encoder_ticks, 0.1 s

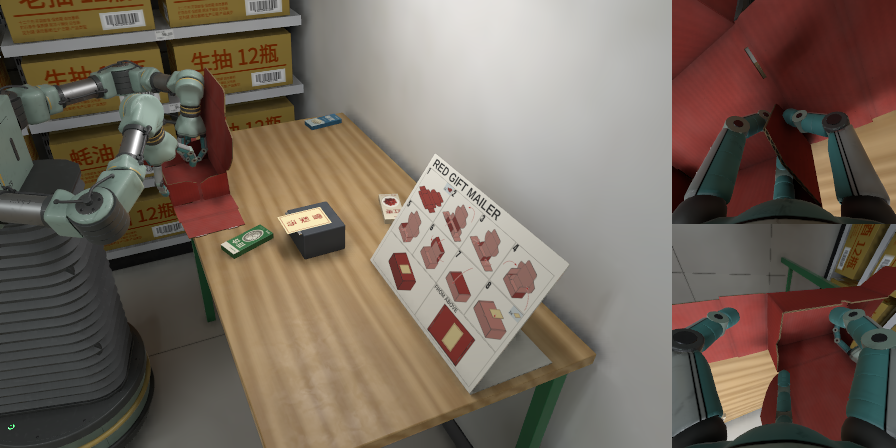R joints 88 26 -67 105 -119 105 149, 476 -4 124, 7 43 -90, 19 88 43, 110, tips 0 -63 146, 55 31 146, -54 31 146. L joints 87 44 -81 90 -129 125 106, 506 265 16, -14 -4 -99, -23 97 -1, 0, tips 0 7 142, 1 -6 140, -9 -4 144. Torso joints 226. Base. Camera 680 -1291 828, 15 80 -58, 98 -18 0
3048,2342,1291,3244,699,3238,3742,110,0,-63,146,55,31,146,-54,31,146,3036,2553,1123,3075,583,3468,3259,0,0,7,142,1,-6,140,-9,-4,144,226,0,0,2048

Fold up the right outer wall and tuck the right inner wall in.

2931,2497,1370,3334,754,3147,3675,98,0,-56,147,50,28,146,-49,28,146,3025,2545,1112,3053,590,3472,3248,21,0,-12,130,-18,10,122,20,11,120,222,0,0,2048
